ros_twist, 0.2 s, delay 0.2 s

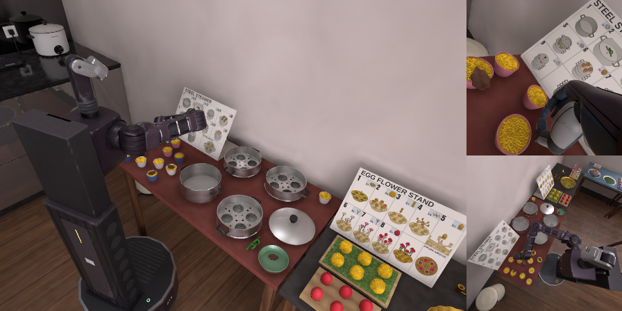R 508 -10 82, 0 0 -100, 100 4 0, 0, tips 15 30 90, 16 44 91, 5 37 62, -8 34 55, -18 33 50. Base. Camera -615 -812 1044, 74 28 -61, 38 -92 4

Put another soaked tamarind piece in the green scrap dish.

twist: {linear: {x: -0.001, y: 0.062, z: 0.025}, angular: {x: -0.02, y: -0.03, z: 0.54}}
gripper: {position: 0.029}
thumb: {thumb_x: 0.005, thumb_y: -0.009, thumb_z: -0.006}
index: {index_x: 0.001, index_y: 0.014, index_z: 0.002}
middle: {middle_x: 0.000, middle_y: 0.000, middle_z: 0.000}
ring: {ring_x: 0.000, ring_y: 0.000, ring_z: 0.000}
little: {little_x: 0.000, little_y: 0.000, little_z: 0.000}
cmd_vel: {linear: {x: 0.000, y: 0.000}, angular: {z: 0.00}}
